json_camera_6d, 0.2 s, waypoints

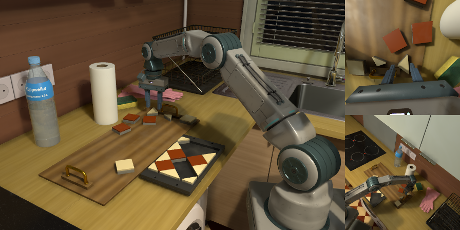R -76 -40 1263, -1 90 43, -92 -17 34, 40. Base. Camera 559, 2 -90 -43
{"arm": {"position": [-0.076, -0.040, 1.263], "rotation": [-0.380, 0.391, -0.838, -0.925, -0.173, 0.339], "gripper": 0.040}, "base": [0.000, 0.000, 0.000]}

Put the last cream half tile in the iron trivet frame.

{"arm": {"position": [-0.078, -0.040, 1.266], "rotation": [-0.371, 0.396, -0.840, -0.929, -0.174, 0.328], "gripper": 0.040}, "base": [0.000, 0.000, 0.000]}
